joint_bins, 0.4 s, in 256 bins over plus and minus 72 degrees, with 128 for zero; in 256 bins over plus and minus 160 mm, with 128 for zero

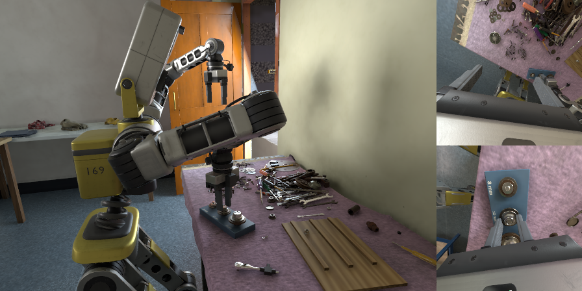R joints 111 16 -114 124 -82 64 158, 292 -26 58, 0 0 -100, 83 56 0, 30. L joints 157 51 -121 98 -48 110 -119, 340 271 373, 0 0 -100, 31 -95 0, 110. Torso joints 351. Base. Camera 119 -818 472, 19 95 -25, 98 -21 -4

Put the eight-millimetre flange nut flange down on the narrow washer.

132 137 135 125 137 137 95 53 128 128 128 128 128 128 128 255 128 128 128 128
